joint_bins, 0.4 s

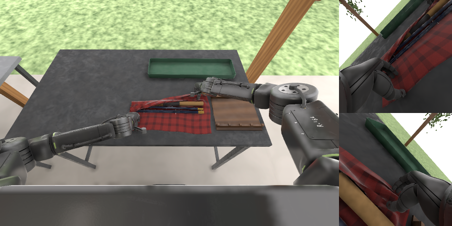R joints 68 26 -108 62 42 -31 65, 628 -155 12, 0 0 -100, 99 14 0, 30, tips 12 17 105, 18 59 105, 3 59 105, -11 56 103, -23 59 92. L joints 35 47 -79 109 7 -62 79, 442 164 12, 0 0 -100, -100 0 0, 38, tips 13 -14 104, 18 -65 105, 3 -65 105, -11 -64 103, -23 -67 92. Torso joints 870. Base. Head 0 59. Camera 120 1 664, 51 0 -86, 0 -100 0

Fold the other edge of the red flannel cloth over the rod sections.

128 128 128 128 128 128 128 49 128 133 128 128 124 128 128 124 128 128 123 128 128 123 128 128 128 128 128 128 128 128 123 128 128 128 128 128 127 128 128 128 128 128 128 128 128 128 128 128 128 128 128 128
